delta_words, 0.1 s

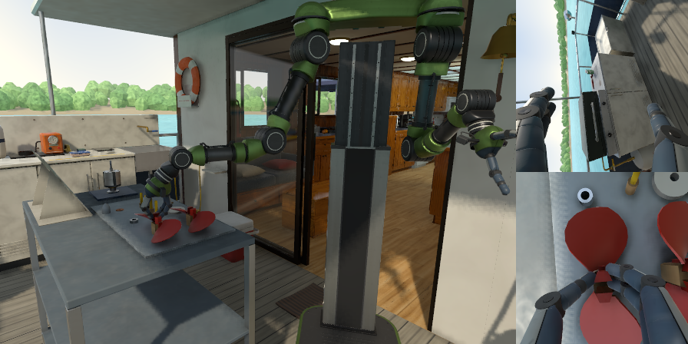R -370 375 1082, -22 94 26, 75 0 66, 13, tips 0 -16 145, 12 14 146, -12 14 146. L 620 125 736, -1 37 -93, 1 93 37, 126, tips 0 75 145, 12 -74 147, -12 -74 147. Base. Camera 456, 0 20 98, 100 0 0

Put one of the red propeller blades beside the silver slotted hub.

R up 30 tipaway 0 close 13t500512495i500493498m500490496 L right 0 tipaway 0i500500500m500500500 B500500500
